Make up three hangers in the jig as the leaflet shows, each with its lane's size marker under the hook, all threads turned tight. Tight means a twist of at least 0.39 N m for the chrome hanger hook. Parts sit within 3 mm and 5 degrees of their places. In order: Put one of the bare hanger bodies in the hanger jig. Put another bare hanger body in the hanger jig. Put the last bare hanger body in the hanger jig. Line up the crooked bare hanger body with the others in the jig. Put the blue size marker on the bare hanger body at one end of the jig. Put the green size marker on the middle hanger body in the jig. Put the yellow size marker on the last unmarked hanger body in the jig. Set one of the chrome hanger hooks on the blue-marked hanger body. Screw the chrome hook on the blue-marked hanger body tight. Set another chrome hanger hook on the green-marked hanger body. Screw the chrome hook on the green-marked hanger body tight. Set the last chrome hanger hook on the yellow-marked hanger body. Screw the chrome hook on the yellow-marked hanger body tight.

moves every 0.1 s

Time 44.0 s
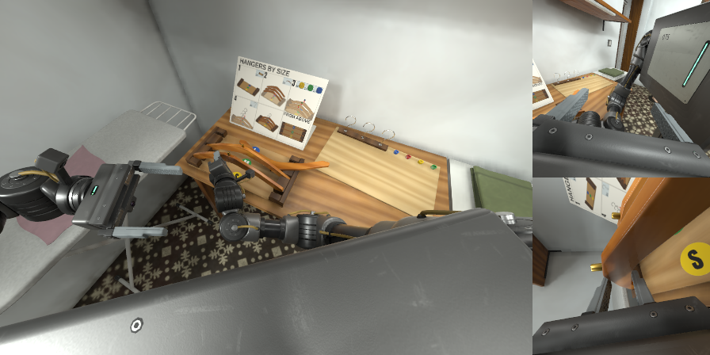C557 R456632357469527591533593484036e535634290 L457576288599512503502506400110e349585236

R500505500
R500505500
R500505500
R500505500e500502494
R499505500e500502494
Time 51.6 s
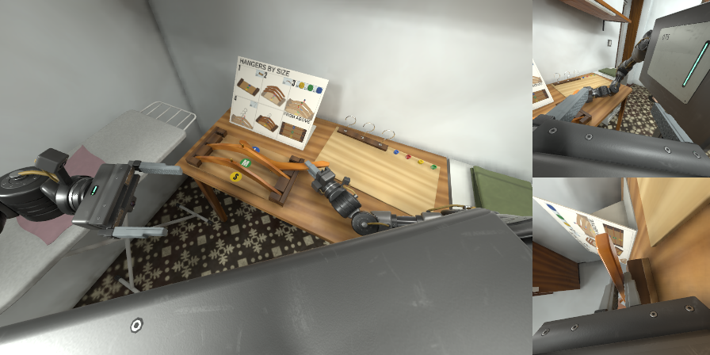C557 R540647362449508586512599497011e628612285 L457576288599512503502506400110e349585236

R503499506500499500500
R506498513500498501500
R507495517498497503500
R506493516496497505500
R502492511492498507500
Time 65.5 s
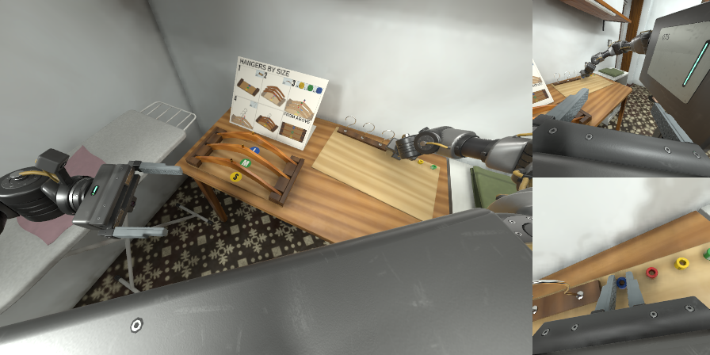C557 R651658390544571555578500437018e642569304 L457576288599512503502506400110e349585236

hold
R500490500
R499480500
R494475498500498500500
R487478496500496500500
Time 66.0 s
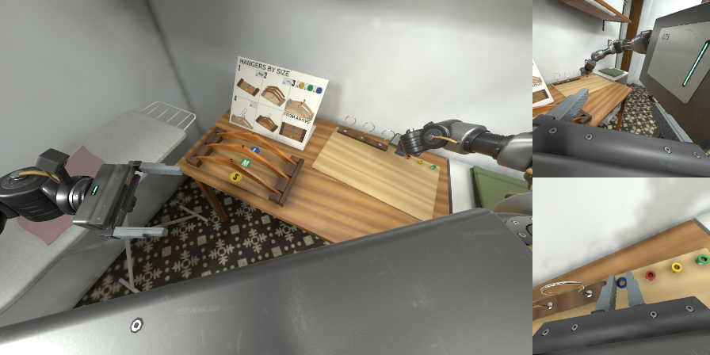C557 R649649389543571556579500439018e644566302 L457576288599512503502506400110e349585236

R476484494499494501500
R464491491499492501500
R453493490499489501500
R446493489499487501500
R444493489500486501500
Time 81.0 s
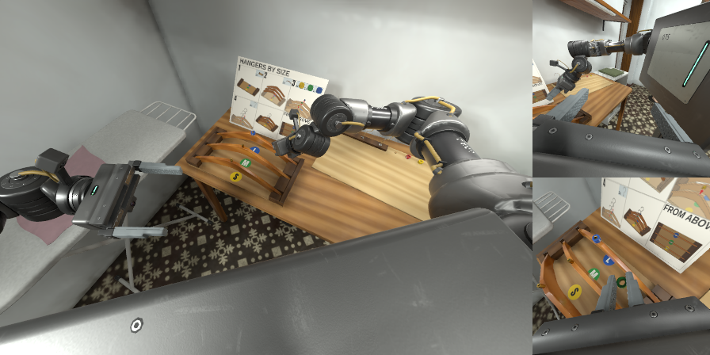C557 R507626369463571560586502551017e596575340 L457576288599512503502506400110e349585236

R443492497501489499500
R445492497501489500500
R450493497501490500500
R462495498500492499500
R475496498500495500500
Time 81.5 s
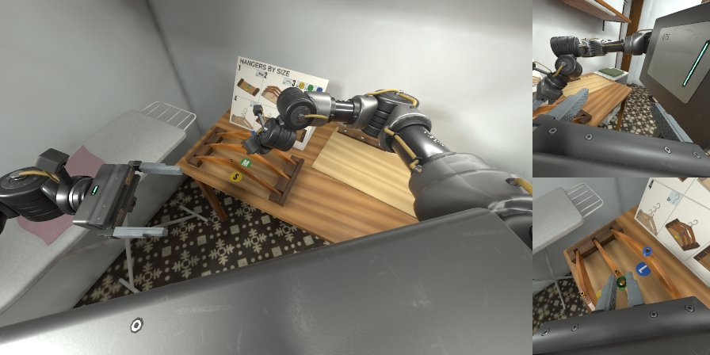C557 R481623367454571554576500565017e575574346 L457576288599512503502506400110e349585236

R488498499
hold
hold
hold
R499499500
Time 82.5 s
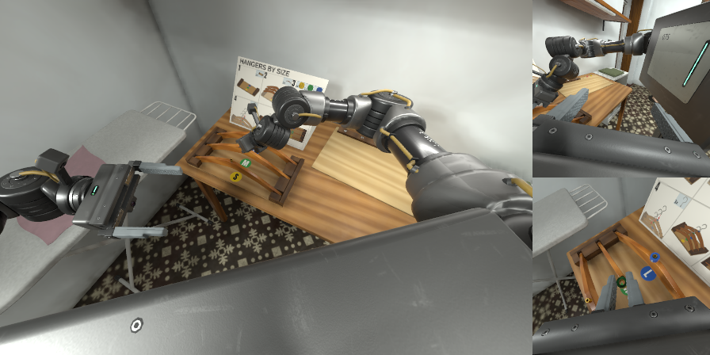C557 R478623369453571553576501566017e572574346 L457576288599512503502506400110e349585236

R496500504
R496501504
R497502504
R498504503
R499504503
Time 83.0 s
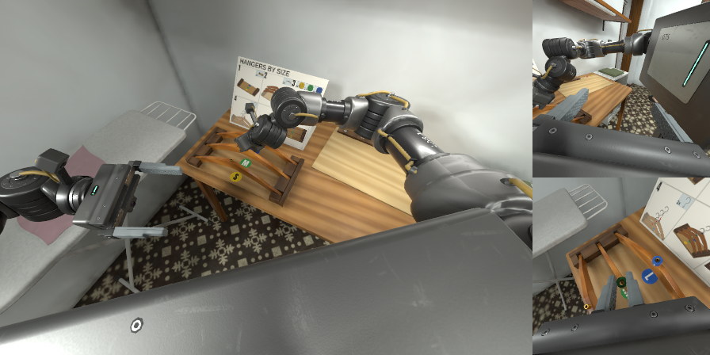C557 R476624371453571553575501566017e571575346 L457576288599512503502506400110e349585236

R499504503
R499505502
R499506500
R499506500
R500506500
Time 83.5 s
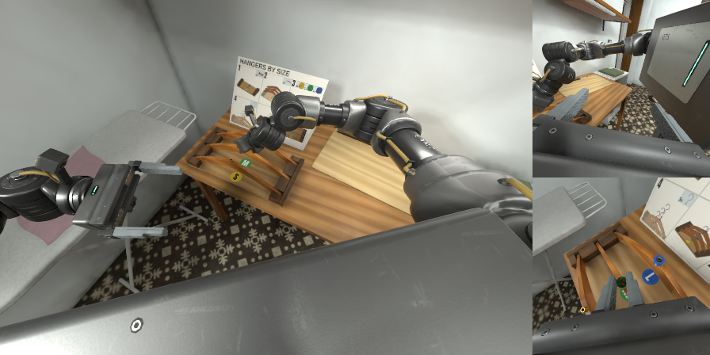C557 R475627372453571553575501566017e571577345 L457576288599512503502506400110e349585236

R501506500
R501505500
R500503500
hold
hold
R500500500500500499516
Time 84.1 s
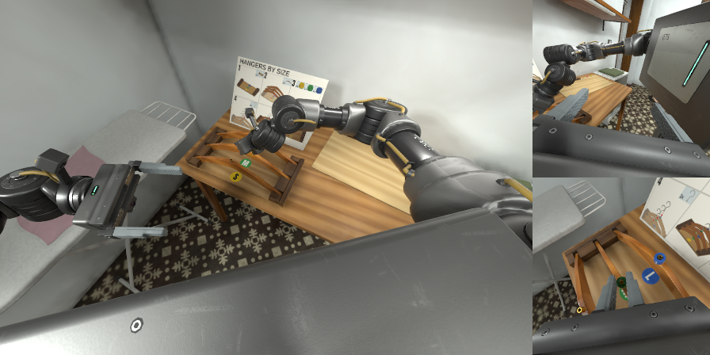C557 R476629372453571553576501566017e572579345 L457576288599512503502506400110e349585236

hold
R500500500500500500500
hold
hold
hold
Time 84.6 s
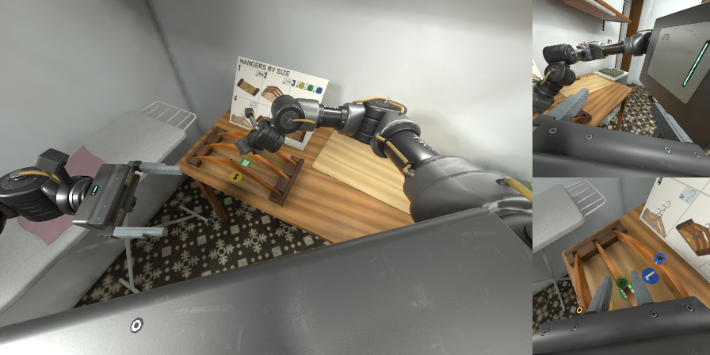C557 R476629372454571553576500566033e571579345 L457576288599512503502506400110e349585236

R502490498
R504480495
R507474494
R510475494500501500500
R517483497500503500500
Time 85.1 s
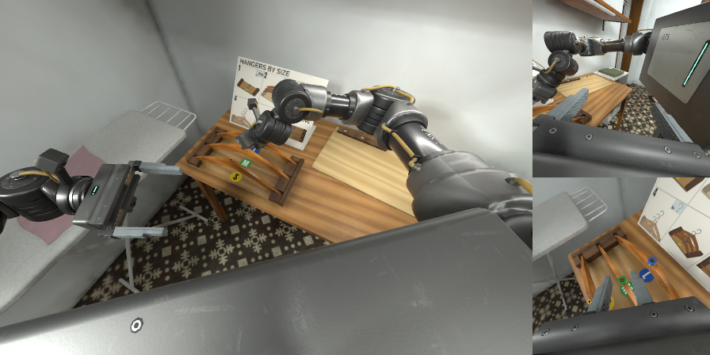C557 R479618369454570554576500565033e572572346 L457576288599512503502506400110e349585236

R525494500500505500500
R537502502500507500500
R548506503499509501500e537491495
R554508503499511501500e541487494
R556508503500511500500e541490491
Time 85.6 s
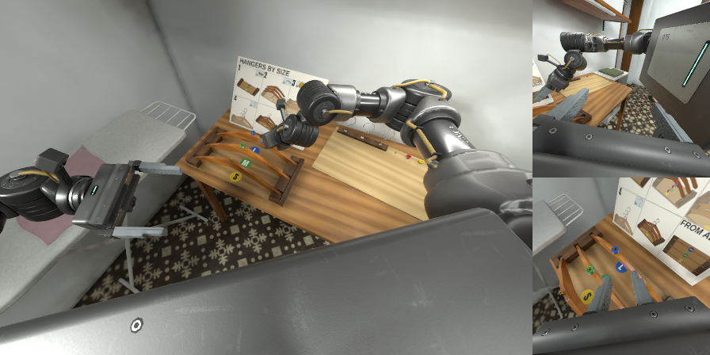C557 R502620371462570560585502552033e587567345 L457576288599512503502506400110e348585236

R557509503500511500500
R557510503499512500500
R557510502499512500500
R556509502499512500500
R558509502499513500500
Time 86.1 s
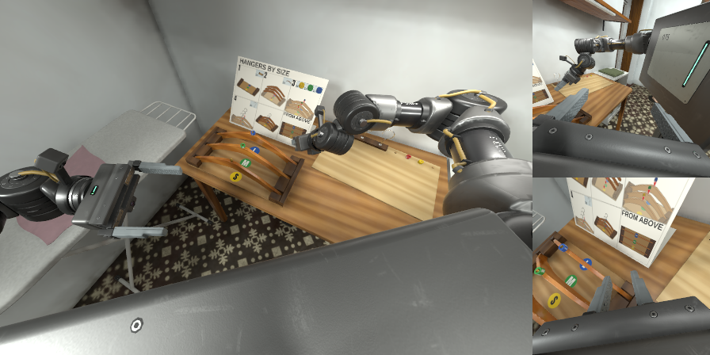C557 R533625372475571566595503532033e609568335 L457576288599512503502506400110e349584236

R558509502500513500500
R558510502500513500500
R557510501499513499500
R558509501499514499500
R557509500499514499500
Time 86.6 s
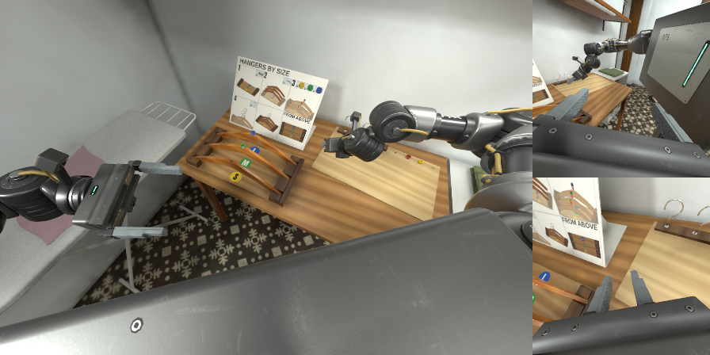C557 R564630373493572569600502508033e629568320 L457576288599512503502506400110e349584236

R557510499499515499500
R559510499499515499500
R558510499499515499500
R558510499499515498500
R558510499499515498500
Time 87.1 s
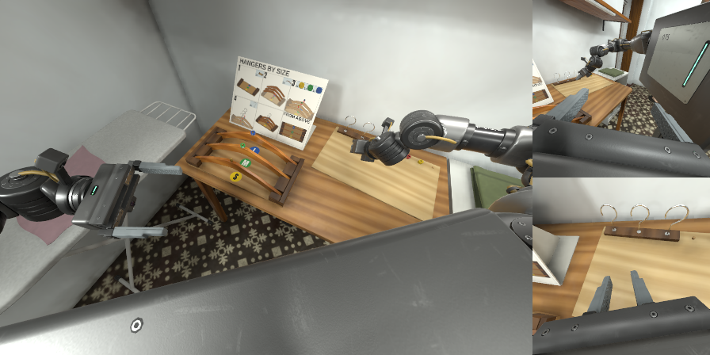C557 R594636373514573567598500480033e642565305 L457576288599512503502506400110e348585236

R558510499500514499500
R557509499501514500500
R558509498501514499500
R557509498500514499500
R556509499500514500500
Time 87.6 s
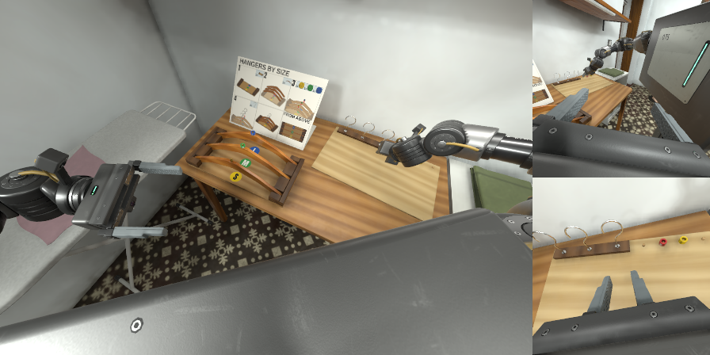C557 R625641373531573561590499456033e649561293 L457576288599512503502506400110e348585237

R556509499501513500500
R557509498501513499500
R557508498501513499500
R557509499501513500500
R553509499502512500500
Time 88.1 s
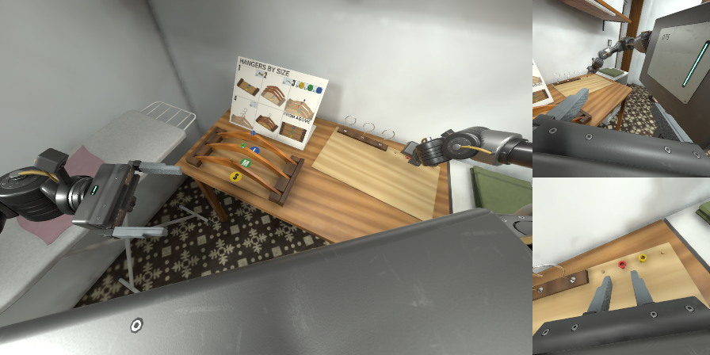C557 R656646373545572553577500436033e651559289 L457576288599512503502506400110e349585236

R549508499502512499500
R537505499501509499500
R524503499500506500500
R511501499
hold
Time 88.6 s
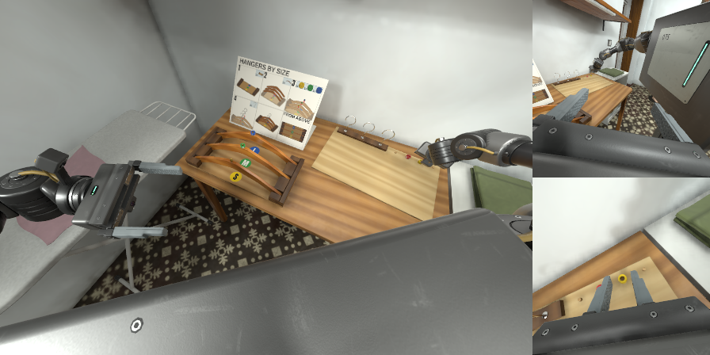C557 R670648372551571548568500427033e651560289 L457576288599512503502506400110e349585236

hold
hold
R502507503500500500492
R504513505
R504517506e495508510
R505517505e495507510
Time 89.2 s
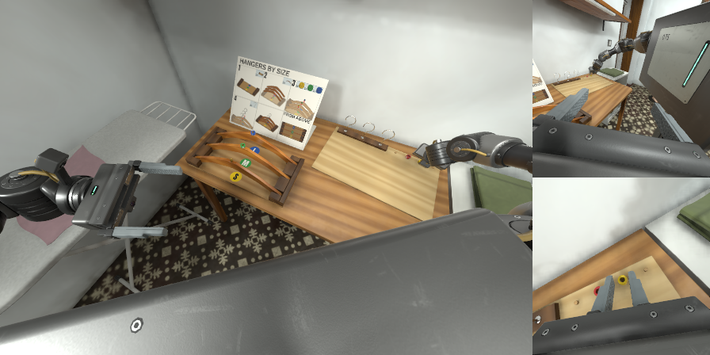C557 R671653374551571548568500427025e649562291 L457576288599512503502506400110e349585236

R504514505
R504511503
R502506502
hold
hold
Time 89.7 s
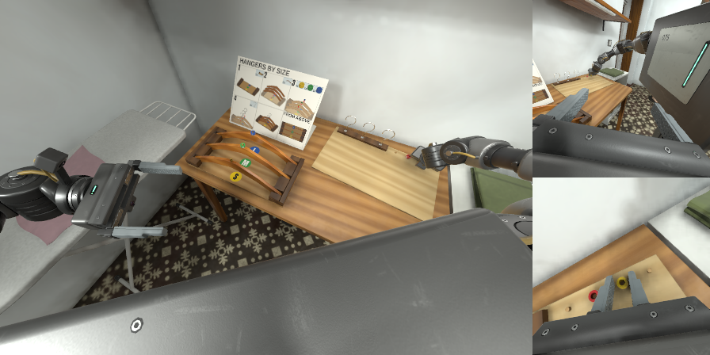C557 R673657376551571548568500427025e647565294 L457576288599512503502506400110e349584236

R500500499500500500474
hold
hold
hold
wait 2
R500489500
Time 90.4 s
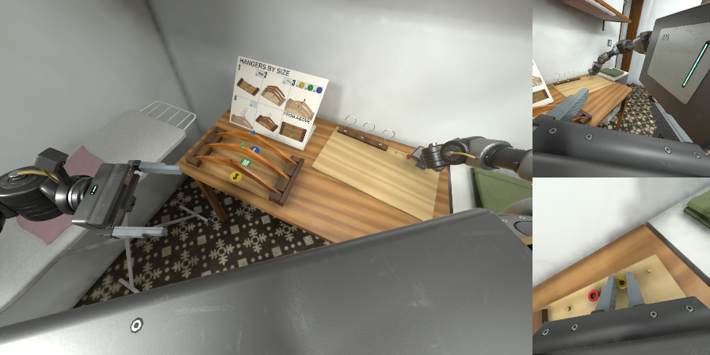C557 R673657376551571548568500427017e648565294 L457576288599512503502506400110e349584236

R499479500
R493475499500498500500
R486477499500496500500
R474483498500494500500
R463490498500492500500
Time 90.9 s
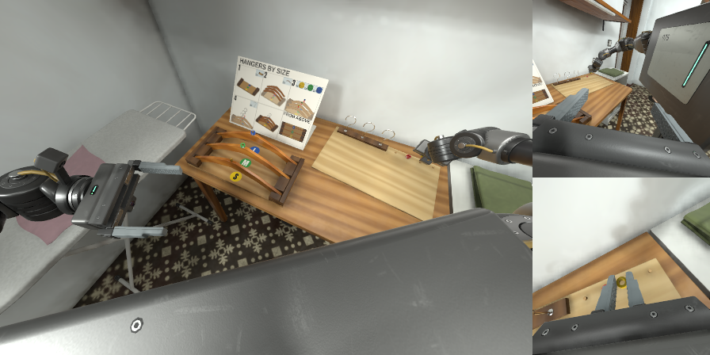C557 R667647375549571551572500431017e650559290 L457576288599512503502506400110e349584237

R452492498500489500500
R446492496499487500500
R443492495499487501500
R442492495499487501500
R441493496500486501500
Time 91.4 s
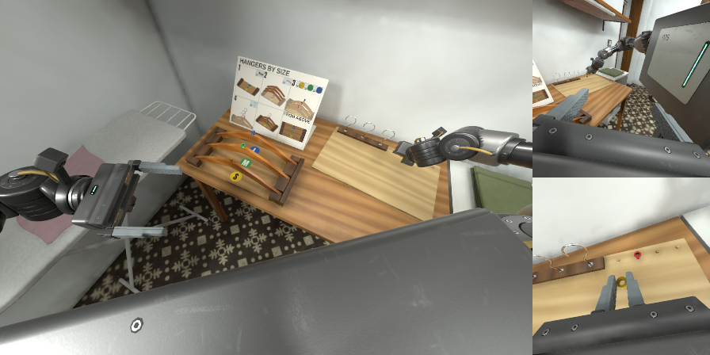C557 R638642372536572560586500449017e651558289 L457576288599512503502506400110e349584237

R441493496500485501500
R442493496499486501500
R442493495499486501500
R441493495500485501500
R441493495500485501500e492505519
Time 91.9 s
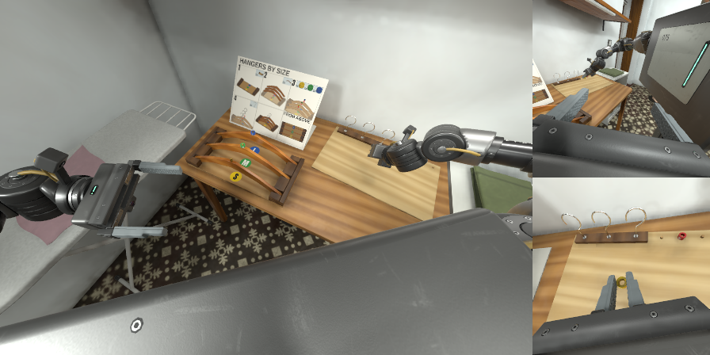C557 R607638370518572567596501473017e648561294 L457576288599512503502506400110e349584236

R441493495499485501500
R441493495499484502500
R442494495500484502500
R441494494500484502500
R440494493500483502500
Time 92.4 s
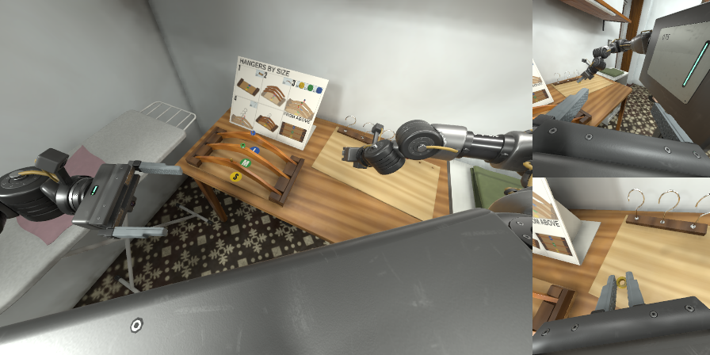C557 R575635366496573568600503502017e641566306 L457576288599512503502506400110e349585236

R441494494500484502500
R441494493500485501500
R440494492500485501500e467506536
R442493492501485500500
R442493492501486500500
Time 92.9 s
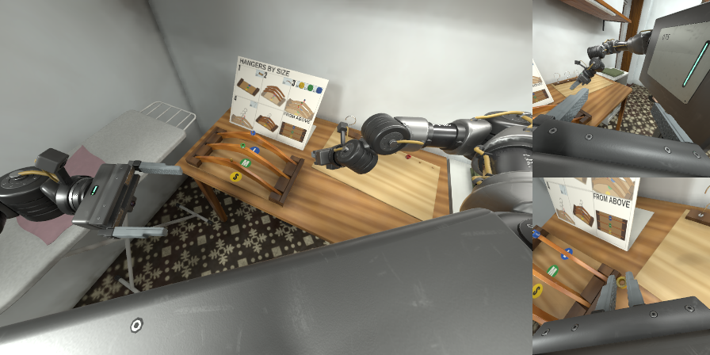C557 R544632362475572565595505531017e625571323 L457576288599512503502506400110e349585236

R442493492500486500500
R443493492500487500500
R443493491501487500500
R442493490501487499500e449497528
R442493490501487499500e447495523
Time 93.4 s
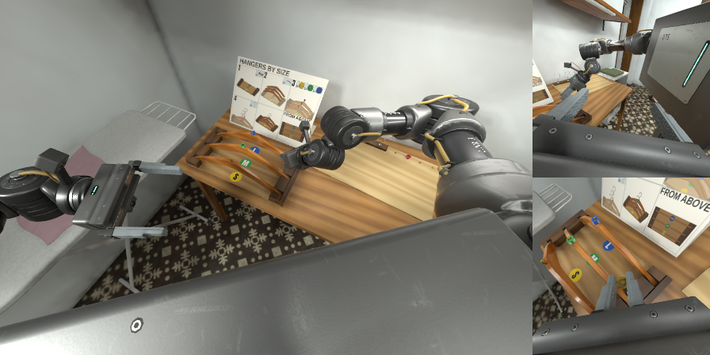C557 R513628357460571558585504553017e599572339 L457576288599512503502506400110e349585236

R443492491501488500500e451496518
R444492490501488500500e453498513
R444492490501488499500
R446492490502489499500
R450493491502490500500
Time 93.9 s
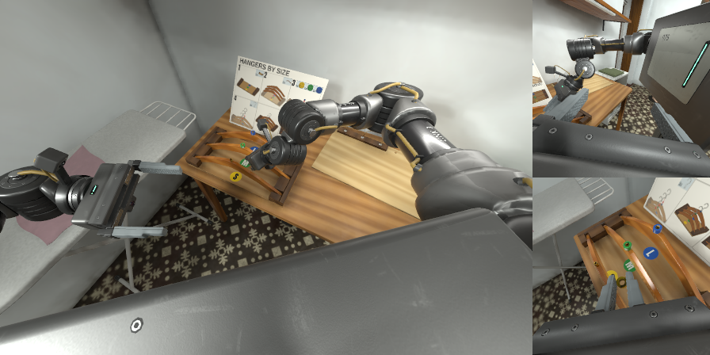C557 R483624352450571550571501570017e573570347 L457576288599512503502506400110e349584236

R462494493501492500500
R475496495500494500500
R489498497
hold
hold
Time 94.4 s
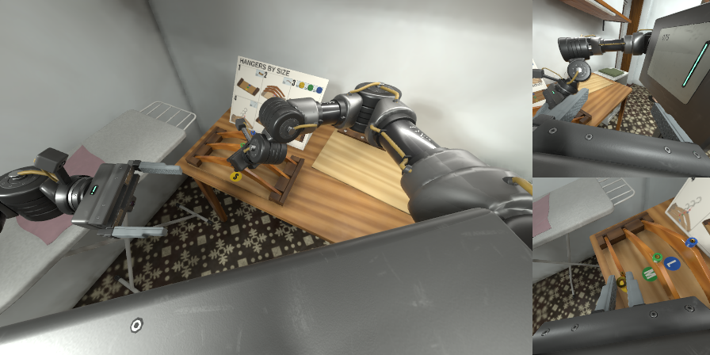C557 R471622350446571546565500576017e564570347 L457576288599512503502506400110e349584236

hold
hold
R498500502
R497501503
R496501504
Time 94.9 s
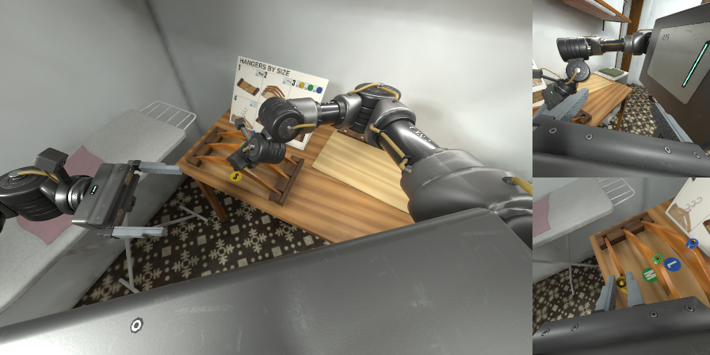C557 R470623350446571546565500576017e564571347 L457576288599512503502506400110e349584236

R496501504
R496501504
R496501503
R496501503
R496502503
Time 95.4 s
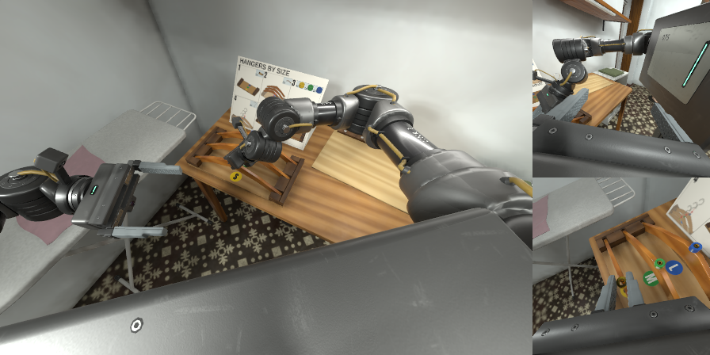C557 R468623353446571546565500576017e563572347 L457576288599512503502506400110e349584236

R497503503
R498504502
R498505502
R498505502
R499505501
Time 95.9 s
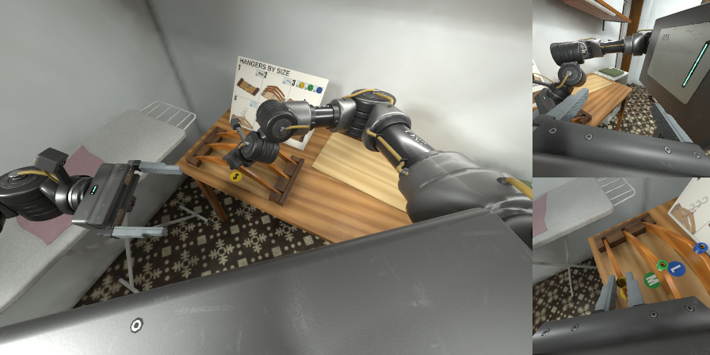C557 R467626354446571546565500576017e563574346 L457576288599512503502506400110e349584236

R500505500
R500506500
R500506500
R500506500
hold
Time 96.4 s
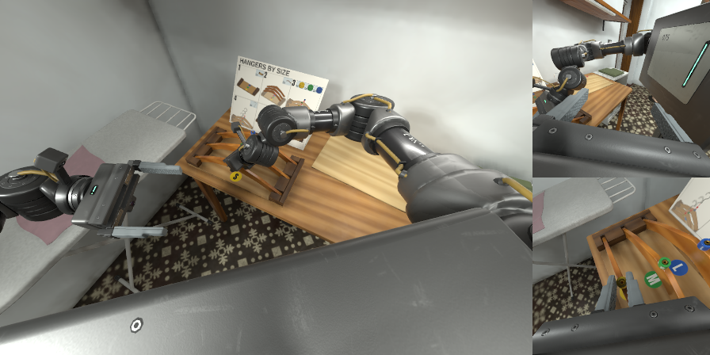C557 R466629354446571546565500576017e563577346 L457576288599512503502506400110e349584236

hold
hold
R500500500500500500516
hold
hold
hold
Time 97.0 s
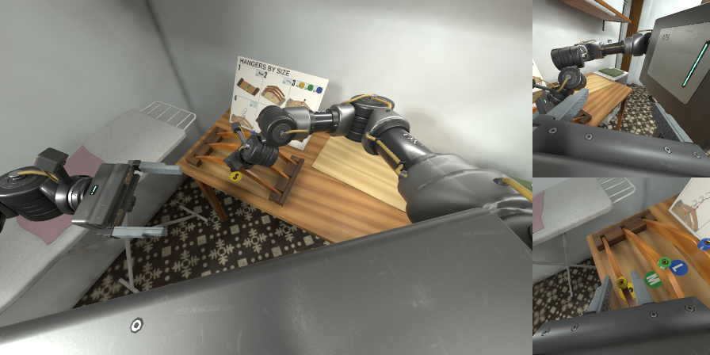C557 R466629354446571546565500576033e563577346 L457576288599512503502506400110e349584236

hold
hold
R503490498
R505480496
R508474495
R512474495500500500503
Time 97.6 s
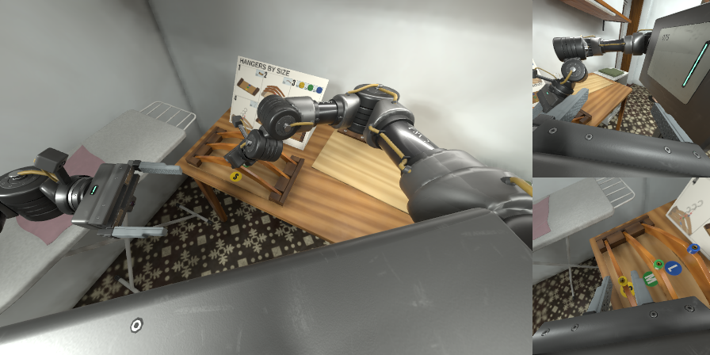C557 R469621352446570546565500576033e563571347 L457576288599512503502506400110e349584236

R519481499
R528491503500501499500
R540498506
R550501507
R556502508499501500500
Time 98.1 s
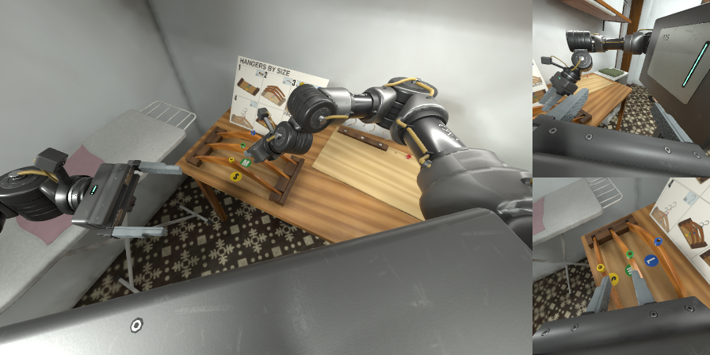C557 R489617354447571546566500575036e580567346 L457576288599512503502506400110e349584236

R556501507e564500480
R557501507499501499500
R556501507
R556501507499501500500
R557501506499501500500
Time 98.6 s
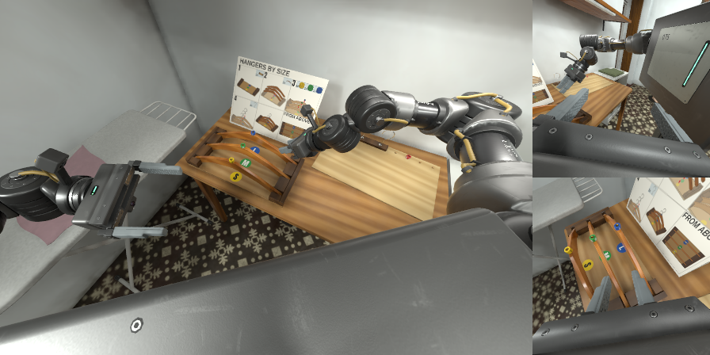C557 R519618358448572546567501574036e614567332 L457576288599512503502506400110e349585236

R557501506499501500500
R557502505500502499500
R556501505
R557501504499501500500
R557501504499501500500
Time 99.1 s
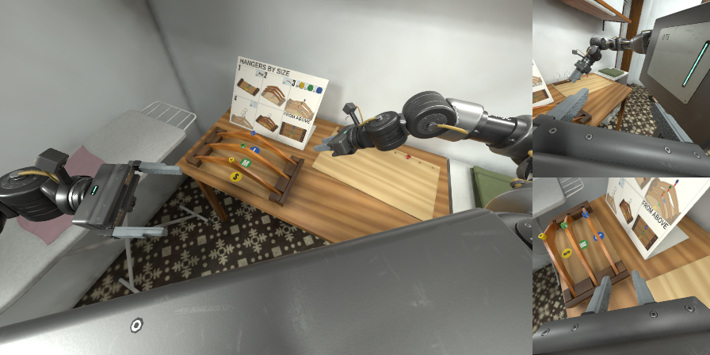C557 R549619361450573546569501573036e640563308 L457576288599512503502506400110e349585236

R558501503499502499500
R558501503
R557502504500502499500
R556503506
R555505508500501500500
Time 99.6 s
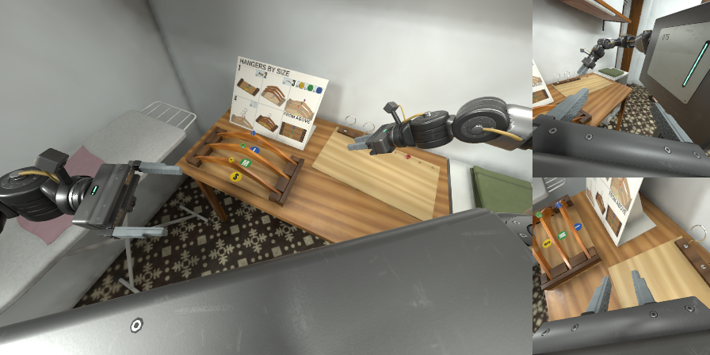C557 R580620364452574548571500571036e652554287 L457576288599512503502506400110e349585237

R556507511500502500500
R555508514
R553509516500501500500
R553511519500501500500
R552512521501502501500
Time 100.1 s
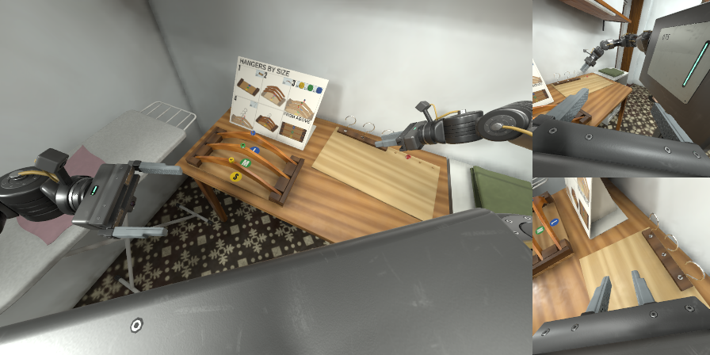C557 R609625373453574549572501569036e654550281 L457576288599512503502506400110e349585236

R551513523
R548514524501501501500
R547515526502501501500
R545516527
R540515525501501500500e486516531
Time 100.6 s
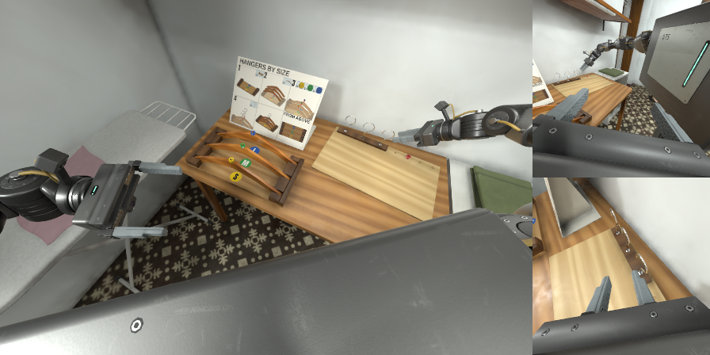C557 R633632386452571551573501568036e650558290 L457576288599512503502506400110e348585236

R530511520501501500500
R520506515
R509504506
R503500502501501500500
hold
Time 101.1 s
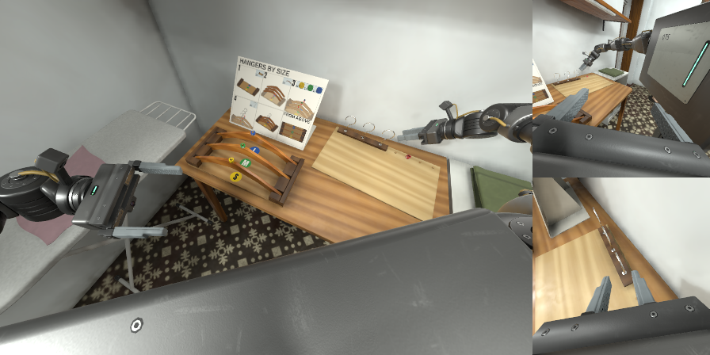C557 R641635391452570552574500568036e646562299 L457576288599512503502506400110e349585236

hold
R497506504
R493514508
R489521512
R487524514
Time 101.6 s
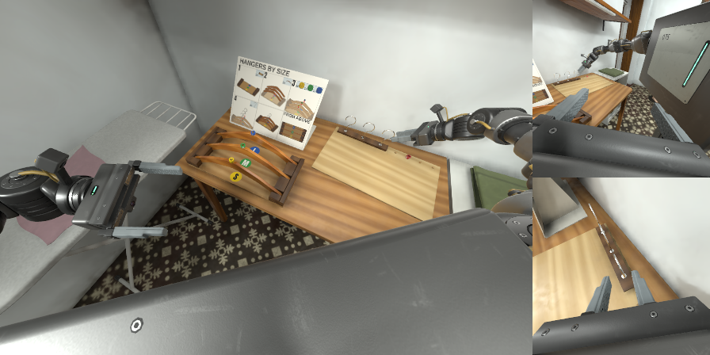C557 R638641395452570552574500568036e643565302 L457576288599512503502506400110e349585236

R487524514
R488522513
R490518510
R493513507
R497507503
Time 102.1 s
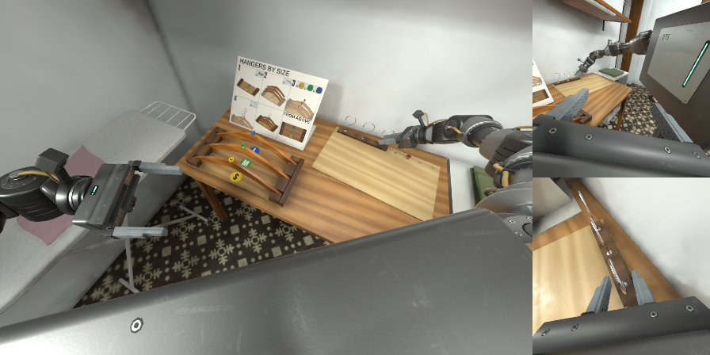C557 R632651400452570552574500568036e636573310 L457576288599512503502506400110e349585236

hold
hold
R500499500500500500463
hold
hold
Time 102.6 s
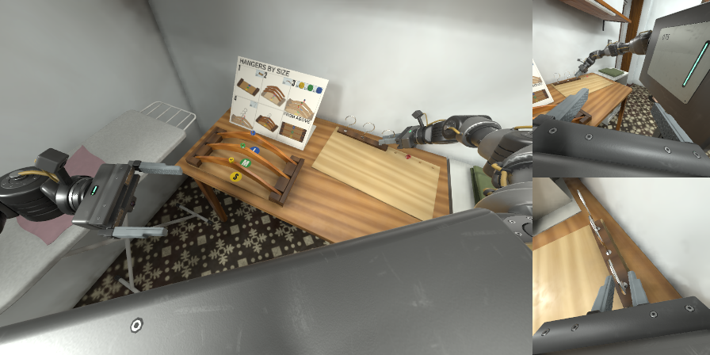C557 R632651400452570552574500568018e636573310 L457576288599512503502506400110e349585236

hold
hold
hold
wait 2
R500490500
R499481500
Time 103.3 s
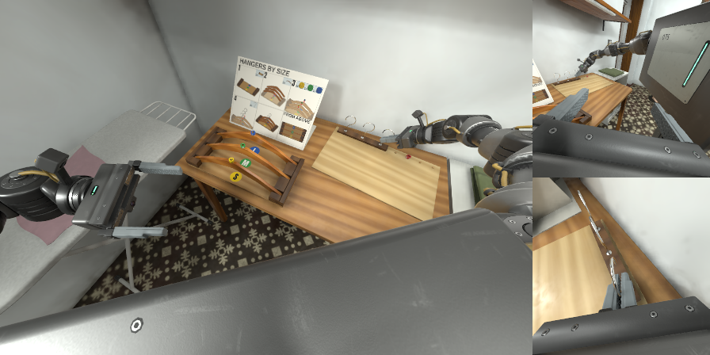C557 R632650400452570552574500568003e636572310 L457576288599512503502506400110e349585236

R496477498
R488478497500499500500
R478483496500498500500
R467486495500497500500
R458487493500496500500
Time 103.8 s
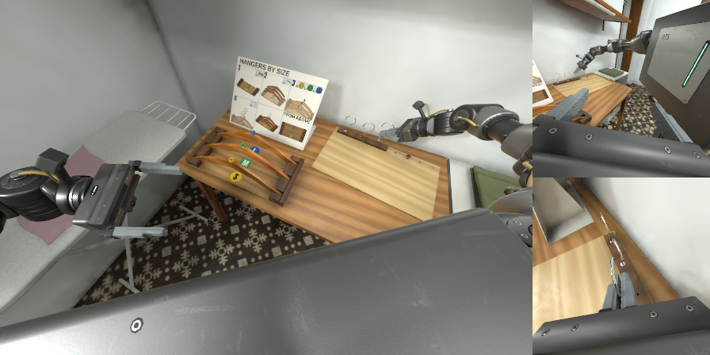C557 R623640399451571551572500569003e642566304 L457576288599512503502506400110e349585236

R451486492500496500500
R448486491500496501500
R446486492500496501500
R447487493500496501500
R448488493500496500500
